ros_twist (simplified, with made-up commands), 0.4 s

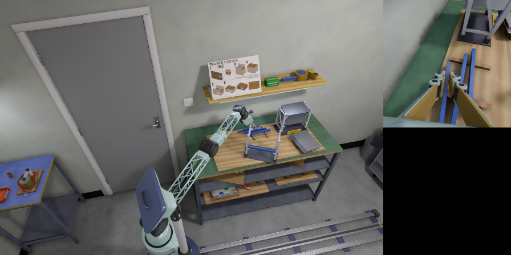R -1249 -131 57, -54 15 -83, 41 91 -10, 11. Base. Camera 279 771 1678, -47 -56 -68, -72 69 -8

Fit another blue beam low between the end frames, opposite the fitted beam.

twist: {linear: {x: -0.026, y: 0.038, z: 0.066}, angular: {x: -0.22, y: 0.09, z: -0.11}}
gripper: {position: 0.000}
cmd_vel: {linear: {x: 0.000, y: 0.000}, angular: {z: 0.000}}
